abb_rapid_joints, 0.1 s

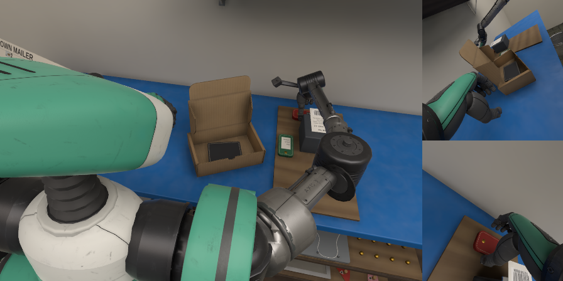R joints 95 44 -93 54 68 -49 27, 728 -394 841, 1 -11 -99, 99 -15 3, 74, tips 15 2 125, 21 91 125, 4 91 125, -12 92 122, -28 94 108. L joints 63 52 -50 126 72 -60 5, 460 43 927, 11 -18 -98, -51 83 -21, 39, tips 15 -19 124, 21 -74 125, 3 -74 125, -13 -75 122, -27 -76 109. Torso joints 191. Base. Camera -81 -216 1513, 65 13 -74, 20 -98 0
T_ROB_R: MoveAbsJ [95.1,43.6,-92.6,54.1,67.7,-48.7,27.3], vmax, fine, tool0;
T_ROB_R: g_MoveTo 73.8;
T_ROB_R: Set_thumb [14.7,2.2,124.8];
T_ROB_R: Set_index [20.7,90.6,125.5];
T_ROB_R: Set_middle [3.7,91.4,125.3];
T_ROB_R: Set_ring [-12.3,92.1,121.6];
T_ROB_R: Set_little [-27.6,93.6,107.6];
T_ROB_L: MoveAbsJ [62.6,52.2,-50.0,125.7,71.8,-60.1,4.9], vmax, fine, tool0;
T_ROB_L: g_MoveTo 39.3;
T_ROB_L: Set_thumb [14.9,-19.4,124.3];
T_ROB_L: Set_index [20.7,-73.9,125.2];
T_ROB_L: Set_middle [3.5,-73.6,125.1];
T_ROB_L: Set_ring [-12.6,-74.5,121.6];
T_ROB_L: Set_little [-27.5,-76.3,109.2];
Set_torso [190.8];
Set_base [0.0,0.0,0.0];

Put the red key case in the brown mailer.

T_ROB_R: MoveAbsJ [93.1,42.9,-92.4,52.8,67.3,-46.6,27.1], vmax, fine, tool0;
T_ROB_R: Set_thumb [14.5,2.2,124.8];
T_ROB_R: Set_index [20.7,90.4,125.5];
T_ROB_R: Set_middle [3.7,91.1,126.0];
T_ROB_R: Set_ring [-12.6,92.2,121.5];
T_ROB_R: Set_little [-27.6,93.5,107.9];
T_ROB_L: MoveAbsJ [62.6,52.2,-50.0,125.7,71.9,-60.1,4.9], vmax, fine, tool0;
T_ROB_L: g_MoveTo 39.2;
T_ROB_L: Set_thumb [14.9,-19.2,124.3];
T_ROB_L: Set_index [21.1,-74.1,125.2];
T_ROB_L: Set_middle [3.5,-73.6,125.0];
T_ROB_L: Set_ring [-12.5,-74.4,121.5];
T_ROB_L: Set_little [-27.4,-76.5,109.2];
